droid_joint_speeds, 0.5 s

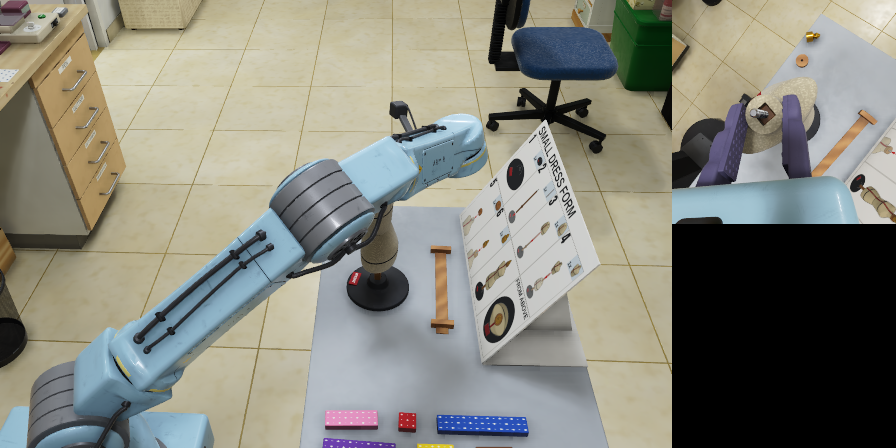R joints 70 51 38 69 -135 -80 -76, 559 -383 295, 53 55 -65, 72 -69 1, 30. Torso joints 541. Base. Camera -355 -374 971, 75 7 -66, 7 -100 -3

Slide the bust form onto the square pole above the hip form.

[0.00, 0.00, 0.00, 0.00, 0.00, 0.00, 0.00, 0.31, 0.000, 0.000, 0.000, 0.000]
